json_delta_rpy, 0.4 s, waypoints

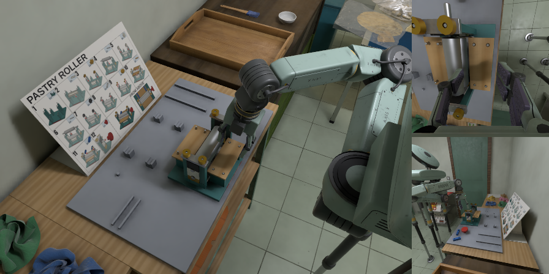R 531 -86 156, 17 0 -98, -98 -1 -17, 62. Camera 345 428 845, 29 -56 -77, -88 -47 0

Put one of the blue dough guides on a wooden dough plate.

{"arm": {"position": {"x": 1.2, "y": -93.2, "z": 45.0}, "rotation": {"roll": -0.2, "pitch": 4.6, "yaw": 4.4}}}
